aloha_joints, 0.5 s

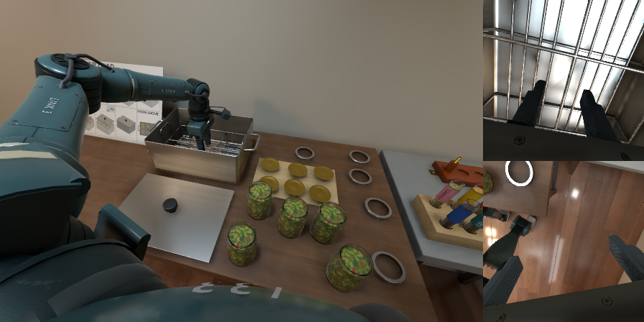R joints 97 67 -80 113 -80 104 6, 396 -299 250, -1 1 -100, 68 -74 -1, 110. L joints 98 59 -122 69 -77 68 -64, 505 473 56, 0 0 -100, -95 -32 0, 45. Torso joints 406. Base. Head 33 43. Camera 99 46 519, 61 40 -68, 55 -83 0
[1.707, 1.025, -2.137, 1.209, -1.337, 1.178, -1.125, 0.41, 1.698, 1.162, -1.396, 1.980, -1.392, 1.811, 0.104, 1.00, 0.406, 0.000, 0.000, 0.000, 0.583, 0.750]

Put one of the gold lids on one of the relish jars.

[1.845, 1.061, -2.101, 1.264, -1.358, 1.337, -1.093, 0.41, 1.698, 1.162, -1.396, 1.979, -1.392, 1.811, 0.104, 1.00, 0.406, 0.000, 0.000, 0.000, 0.580, 0.750]
